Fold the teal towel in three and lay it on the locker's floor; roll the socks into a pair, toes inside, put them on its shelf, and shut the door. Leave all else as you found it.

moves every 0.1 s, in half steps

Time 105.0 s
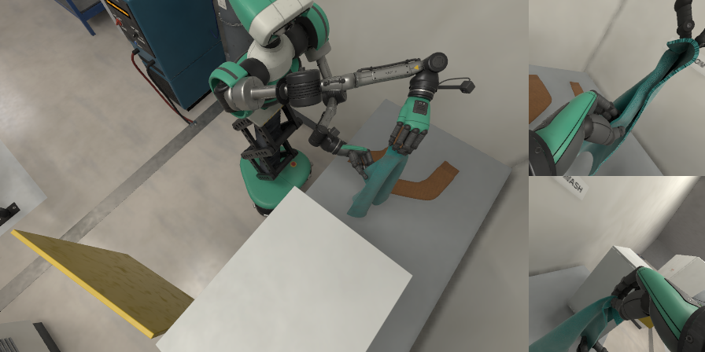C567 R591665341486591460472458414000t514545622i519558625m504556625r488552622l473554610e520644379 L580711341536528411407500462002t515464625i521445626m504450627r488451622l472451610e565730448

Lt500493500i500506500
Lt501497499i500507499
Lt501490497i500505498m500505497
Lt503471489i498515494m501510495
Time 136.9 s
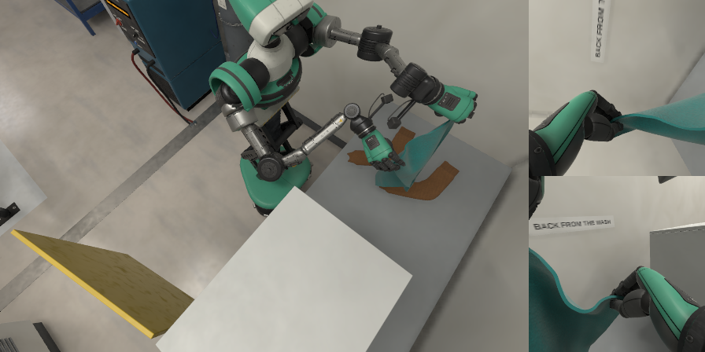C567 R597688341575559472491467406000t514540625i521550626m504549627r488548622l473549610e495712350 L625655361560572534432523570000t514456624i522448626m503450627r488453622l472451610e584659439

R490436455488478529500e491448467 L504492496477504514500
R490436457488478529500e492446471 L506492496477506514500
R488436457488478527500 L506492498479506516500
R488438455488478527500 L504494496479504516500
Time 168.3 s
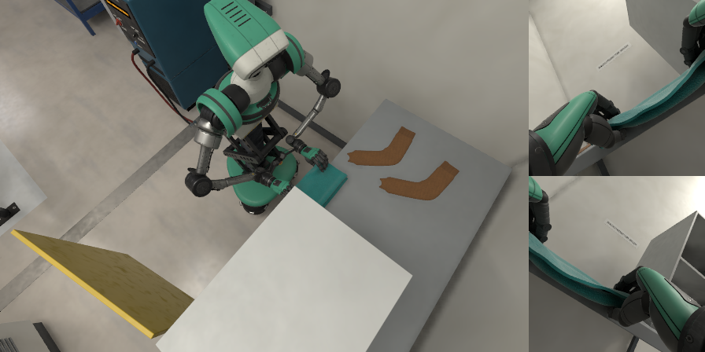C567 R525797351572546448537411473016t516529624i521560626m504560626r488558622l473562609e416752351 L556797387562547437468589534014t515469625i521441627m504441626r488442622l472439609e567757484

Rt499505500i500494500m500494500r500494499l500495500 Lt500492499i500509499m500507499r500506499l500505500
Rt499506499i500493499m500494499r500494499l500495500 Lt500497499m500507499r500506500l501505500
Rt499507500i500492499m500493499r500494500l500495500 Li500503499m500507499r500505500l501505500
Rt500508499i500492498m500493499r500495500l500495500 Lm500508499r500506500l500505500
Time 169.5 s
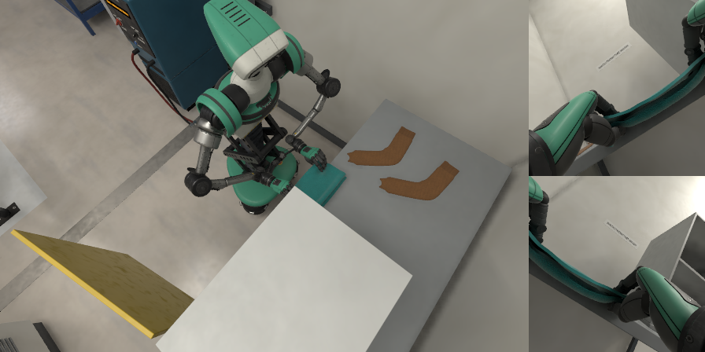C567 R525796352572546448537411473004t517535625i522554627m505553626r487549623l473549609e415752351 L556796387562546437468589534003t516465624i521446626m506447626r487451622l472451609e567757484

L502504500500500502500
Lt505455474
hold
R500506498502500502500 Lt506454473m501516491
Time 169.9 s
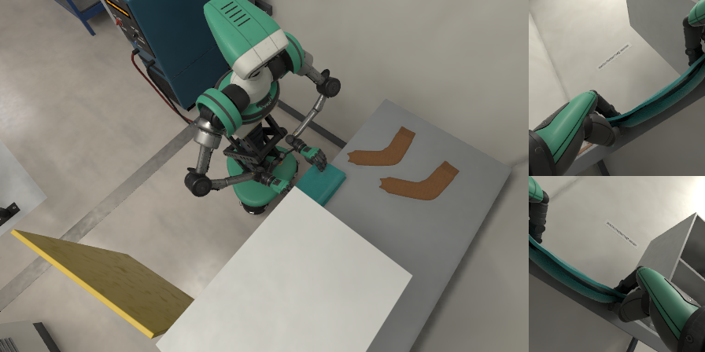C567 R525796352572546448537411473004t516535625i522554627m505553626r487549623l473549609e415752351 L556796387562546437468589534003t516465625i522447626m504448626r487451622l472451609e567757484

R500498498 L502498500502500502500
R502490498504500506500 L502488500504500504500
R504474496507500507500 L506472498507500507500i496530484
R505456494509500511500 L508454495507498509500e521474508
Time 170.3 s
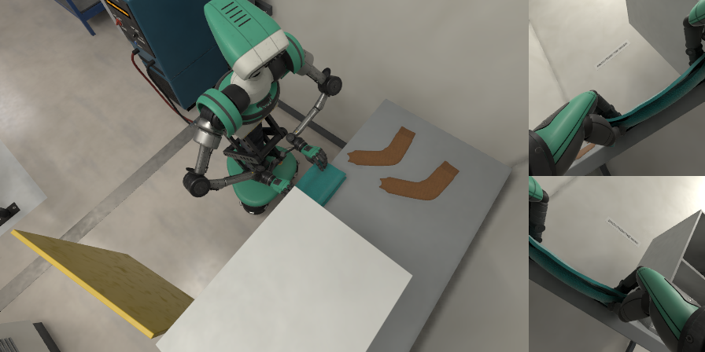C567 R525793351570550449540414470003t516535625i522554627m505553626r487548622l473549609e414750350 L556793387560551438465586537002t516465625i522447626m503449626r487452622l472451609e568755486

R509436489509500511500 L511436493509498511500e525466510
R515426487509500511500 L515426489509500511500e527462510
R522418480509500511500 L523418482509500509500e529458510
R530412476507500509500 L530412476509500509500e526456504
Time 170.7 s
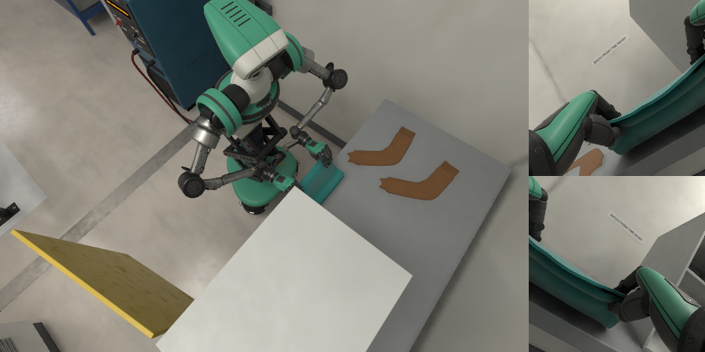C567 R528778348565559453547419465003t516535625i522554627m505553626r487548622l473549609e412742346 L560778384557558442459581542002t516465625i522448626m503449626r487453622l472451609e573748487

R534408471507500509500 L536408471509500509500e526454502
R534408471507500509500 L536408471509500507500e524454498
R534410471507500509500 L534412471507500507500e522456494
R530416472507500507500 L532416473507500507500e519458492
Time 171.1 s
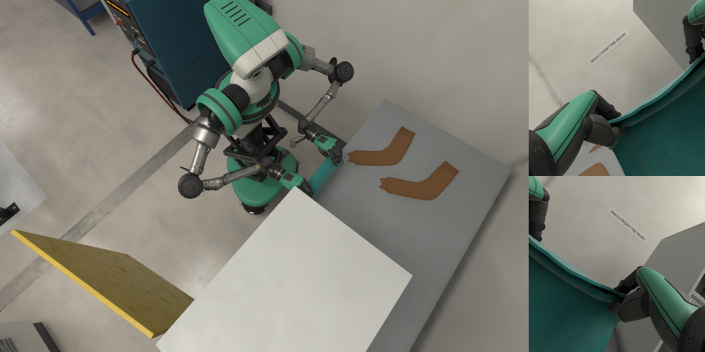C567 R534762343562564455552423462003t516535625i522553627m505552626r487548622l473549609e413735342 L566762379553564445455577546002t516465625i522448626m503449626r487453622l472451609e578739487

R522436478504500506500 L524436480504500506500
R515456487502500504500 L517456487504500504500
R507476493502500502500 L509476493
hold
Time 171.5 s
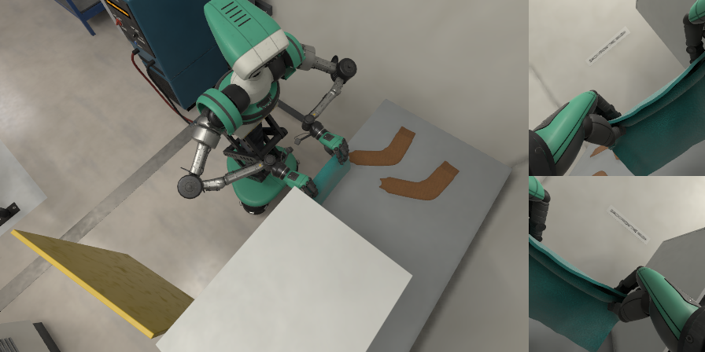C567 R538752340560567457554426460003t516535625i522553627m505552626r487548622l473549609e415732340 L570752376551568447453574548002t516465625i522448626m503449626r487453622l472451609e580734486

hold
R500500500
hold
hold
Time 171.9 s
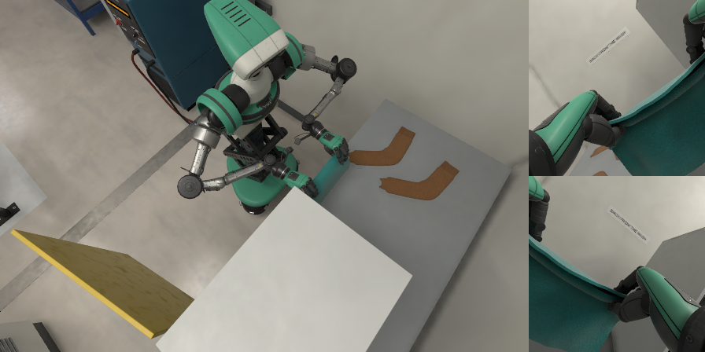C567 R538752340560567457554426460003t516535625i522553627m505552626r487548622l473549609e415732340 L570752376551567447453574548002t516465625i522448626m503449626r487453622l472451609e580734486

B499499500
B492496499
B481491497
B469485495
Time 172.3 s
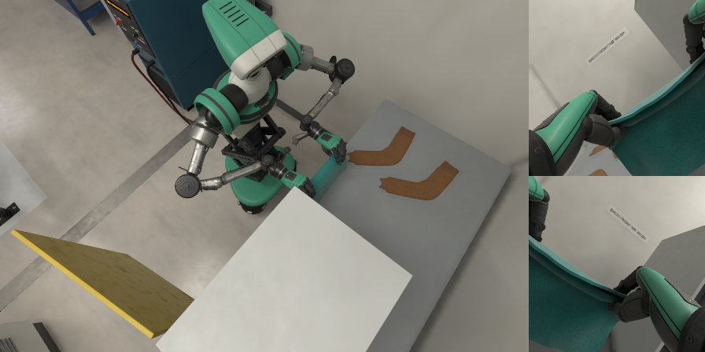C567 R536753340560568457554426460003t516535625i522553626m505552626r487548622l473549609e411732341 L567753376551568447452573548002t516465625i522448626m503449626r487453622l472451609e577734486

B460479494
B453476493
B451476493
B454477493
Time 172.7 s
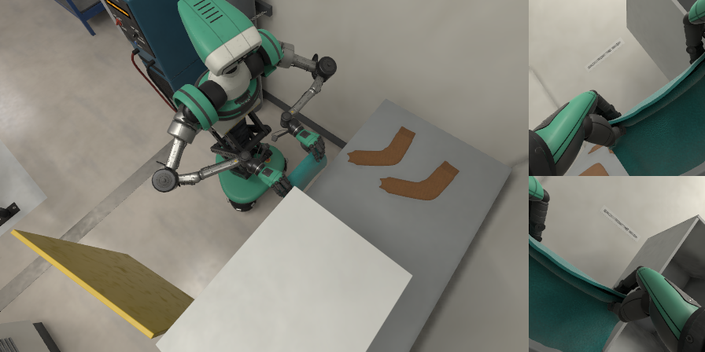C567 R509752344559567455553426459003t516535625i522553626m505552626r487548622l473549609e390732347 L542752380550567446454574549002t516465625i522448626m503449626r487453622l472451609e558734489

B460480494
B469485496
B481491498
B494494498
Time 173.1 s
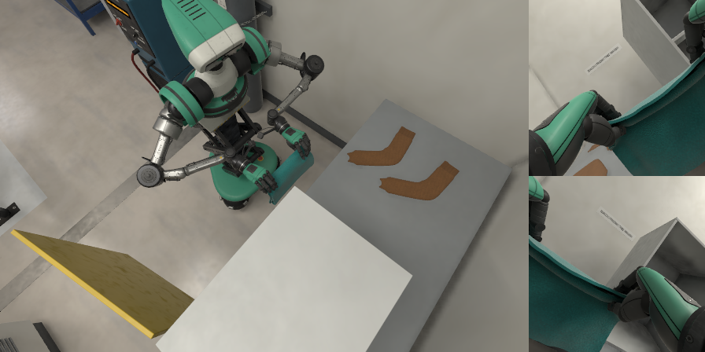C567 R496752347559567455552426459003t516535625i522553626m505552626r487548622l473549609e375732351 L529752383550567445455574550002t516465625i522448626m503449626r487453622l472451609e544734492

B502489495
B506477490
B508464485
B511453480
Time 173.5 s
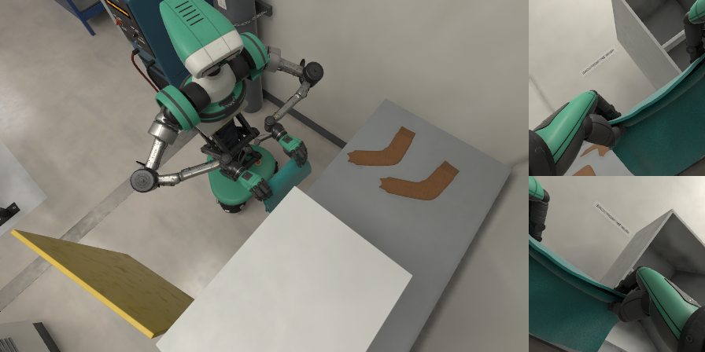C567 R488752336557567453552426457003t516535625i522553626m505552626r487548622l473549609e367732345 L522752370547567443456574551002t516465625i522448626m503449626r487453622l472451609e541734482

B513444476
B514438473
B515435472
B515435472
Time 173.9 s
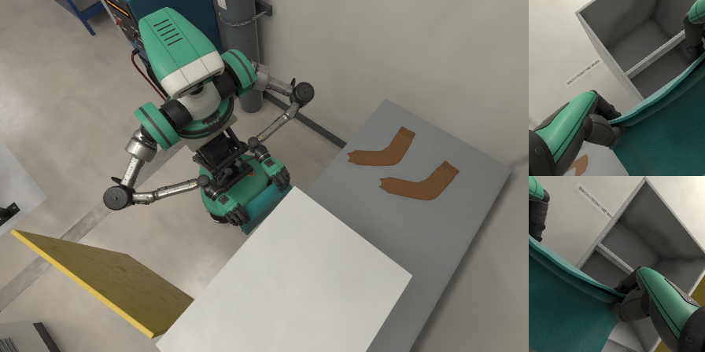C567 R465752309553567449548426453003t516535625i522553626m505553626r487548622l473549609e346732329 L501752341543567440460574554002t516465625i522448626m503449626r487453622l472451609e529734452

B514437473
B513442475
B512449478
B509460482
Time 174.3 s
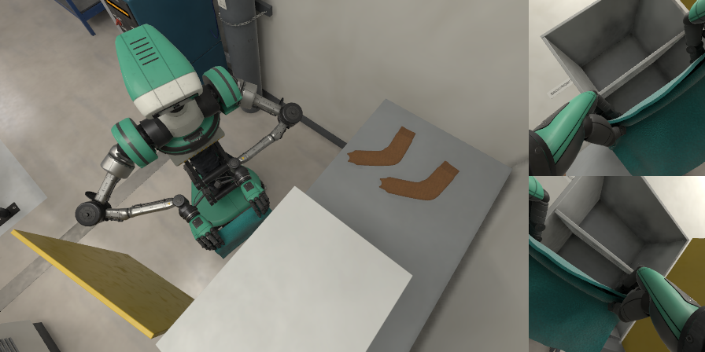C567 R442752287550567445545426450003t516535625i522553626m505553626r487548622l473549609e324732314 L480752316539568438464574557002t517465625i522448626m503449626r487453622l472451609e515734424

B506472488
B504486494
hold
hold
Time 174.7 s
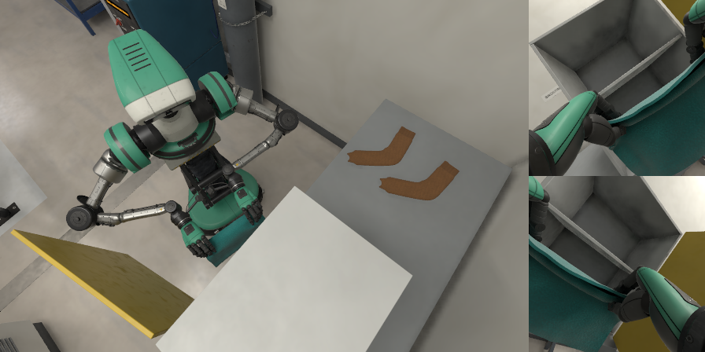C567 R436752282549567445544426449003t516535625i522553626m505553626r487548622l473549609e317732310 L475752310538567437465574558002t517465625i522448626m503449626r487453622l472451609e511734415

hold
hold
hold
hold
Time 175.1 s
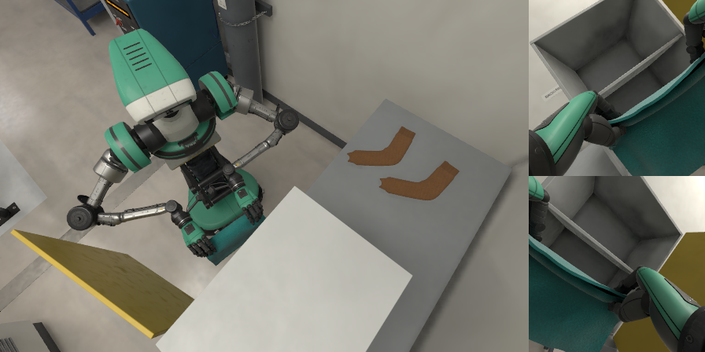C567 R437752282549567444544426449003t516535625i522553626m505553626r487548622l473549609e317732310 L476752311538567437465574558002t517465625i522448626m503449626r487453622l472451609e511734415

hold
hold
hold
hold
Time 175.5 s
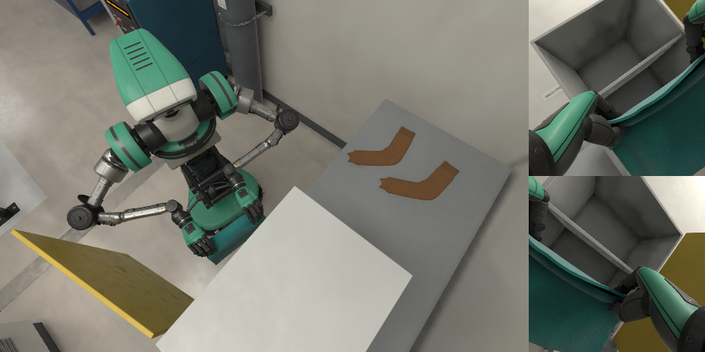C567 R437752282549567444544426449003t516535625i522553626m505553626r487548622l473549609e317732310 L476752311538567437465574557002t517465625i522448626m503449626r487453622l472451609e511734415

hold
hold
hold
hold
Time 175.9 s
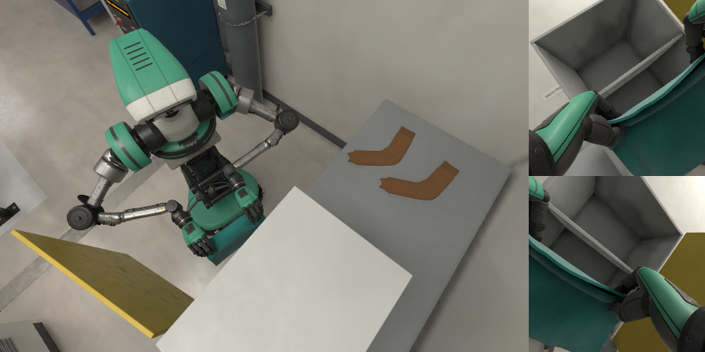C567 R437752282549567444544426449003t516535625i522553626m505553626r487548622l473549609e317732310 L476752311538567437465574557002t517465625i522448626m503449626r487453622l472451609e511734415

hold
hold
hold
hold
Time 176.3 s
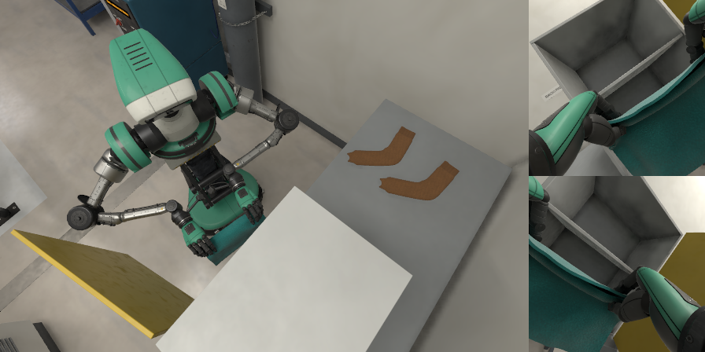C567 R437752282549567444544426449003t516535625i522553626m505553626r487548622l473549609e317732310 L476752311538567437465574557002t517465625i522448626m503449626r487453622l472451609e511734415

hold
hold
hold
hold
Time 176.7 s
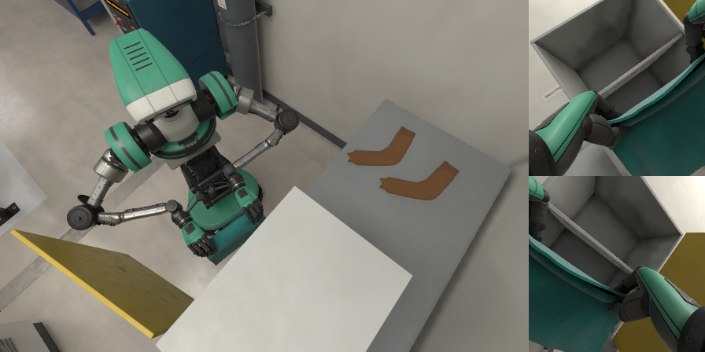C567 R437752282549567444544426449003t516535625i522553626m505553626r487548622l473549609e317732310 L476752311538567437465574557002t517465625i522448626m503449626r487453622l472451609e511734415

hold
hold
hold
hold
hold
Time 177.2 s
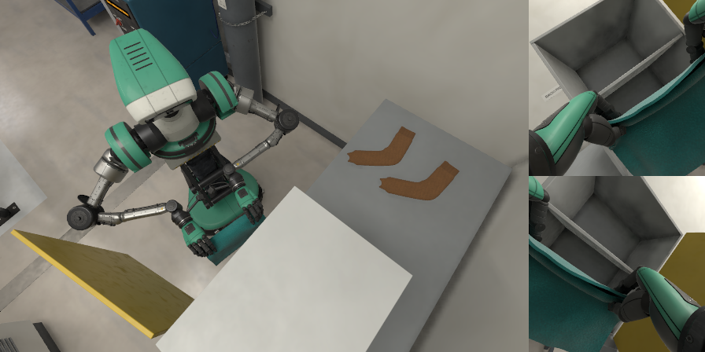C567 R437752282549567444544426449003t516535625i522553626m505553626r487548622l473549609e317732310 L476752311538567437465574557002t517465625i522448626m503449626r487453622l472451609e511734415

R505500492498500496500 L504500494496498498500
R512502479493498493500 L507502485492494495500
R525506462487496489500 L512506475485490489500
R534510447481496484500m500485492 L513510465481488484500
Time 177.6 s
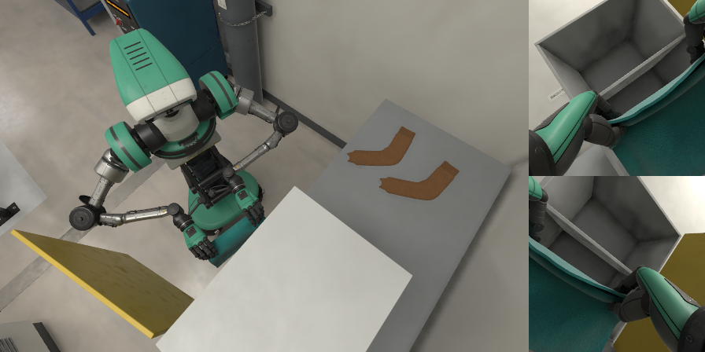C567 R440752278553562442541422453003t516535625i522553626m505553626r487548622l473549609e319734310 L478753308543562435465578552002t517465625i522448626m503449626r487453622l472451609e509736413

R541512439478496480500t506546473 L519512458476484480500
R543512432476494478500 L520510454474484480500e470522452
R547510432476494478500e550538494 L524510452474484480500e470516452
R553510432478494482500i496470485e560536493 L530508447476486482500e470514454
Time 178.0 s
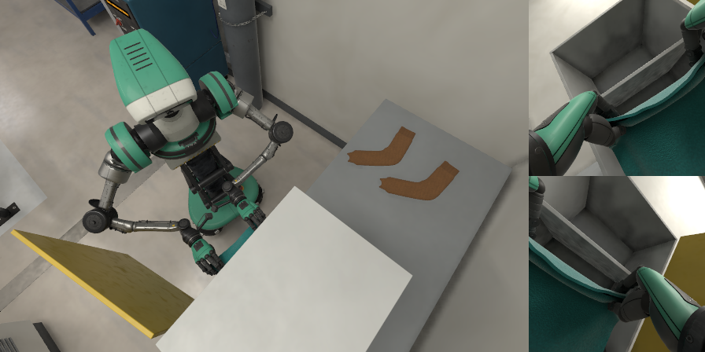C567 R448754266561546436532411466003t516535625i522554627m507553626r487548622l473549609e327742309 L482754300556546432471589536002t516465624i522447626m503449626r487453622l472451609e504741404

R563506431485496485500e573532490 L546508442483490487500e475506464
R569504430491498491500e581526489 L561506439489494493500e484498471
R577502432496500494500e591518489 L573502436e488490475
R581502431e598510490 L579500431498500498500e490488473
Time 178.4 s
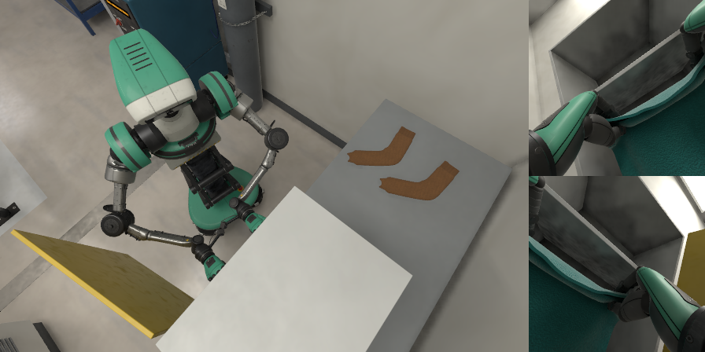C567 R462755250566534433524406476003t517535625i522554627m507553626r487548622l473549609e343747307 L494756286564534431477594525002t516465624i522447626m503449626r487453622l472451609e499741397

R583500429498500498500e604502492 L583498429e487486469
R583500429e610492493 L583502431e481486465
R581500431 L581502431e475488460
R575500436 L577502436e468488456
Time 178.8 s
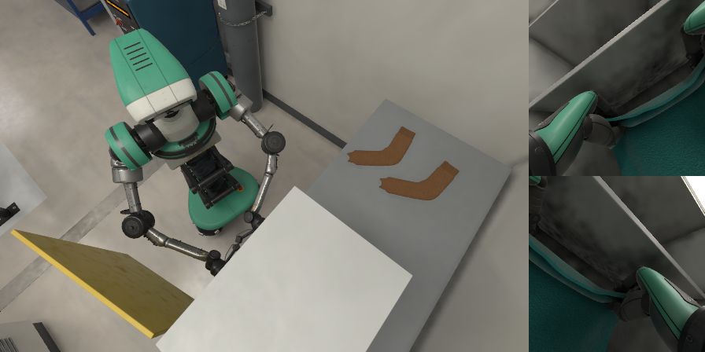C567 R479756236567533433524406477003t517536625i522554627m507553626r487548622l473549609e365746306 L510756271564533431478594524002t516465624i522447626m503449626r487453622l472451609e495738390

R560512449504502504500 L560514451504500506500
R541522465509502509500 L540524469509500509500
R513538487515500513500 L513538489513500515500
R493546507517500517500 L493548507515500517500
